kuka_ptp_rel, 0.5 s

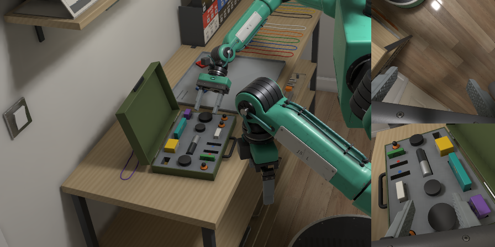R joints 79 57 -105 109 -69 22 -44, 562 -146 84, 25 75 -62, 95 -31 0, 60. L joints 112 97 -83 125 105 -115 49, 342 491 343, -1 0 -100, -30 95 0, 110. Torso joints 662. Base. Camera 295 1333 1118, 18 -79 -59, -98 -16 -10

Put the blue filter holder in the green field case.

R: PTP_REL {A1 -10.98, A2 12.38, A3 12.76, A4 -6.16, A5 17.02, A6 6.36, A7 -20.64}
L: PTP_REL {A1 -0.03, A2 -0.04, A3 -0.03, A4 -0.05, A5 -0.03, A6 0.03, A7 -0.02}
